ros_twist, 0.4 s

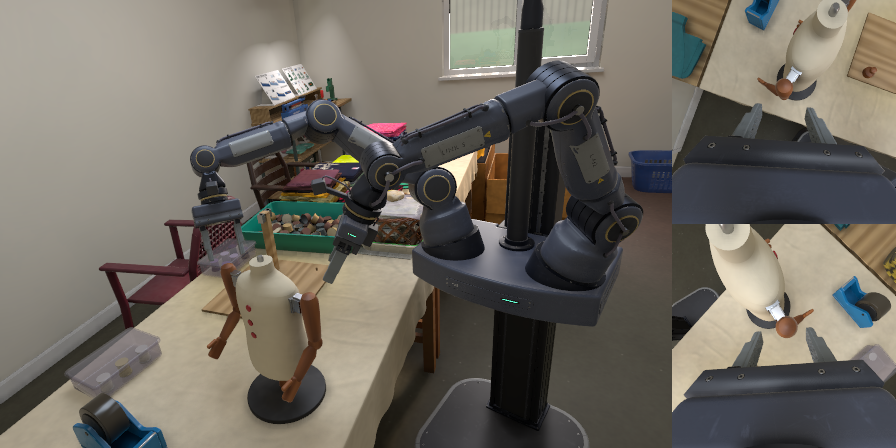R 544 -487 351, 25 39 -89, 89 -45 5, 62. L 521 -168 394, 26 -41 -87, -85 -53 0, 62. Base. Camera 1060 342 816, -67 -61 -41, -63 77 -11

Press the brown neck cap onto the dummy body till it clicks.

right_twist: {linear: {x: -0.098, y: -0.037, z: -0.041}, angular: {x: 0.00, y: 0.01, z: -0.52}}
right_gripper: {position: 0.052}
left_twist: {linear: {x: 0.000, y: 0.000, z: 0.000}, angular: {x: 0.00, y: 0.00, z: 0.00}}
left_gripper: {position: 0.062}
cmd_vel: {linear: {x: 0.000, y: 0.000}, angular: {z: 0.000}}
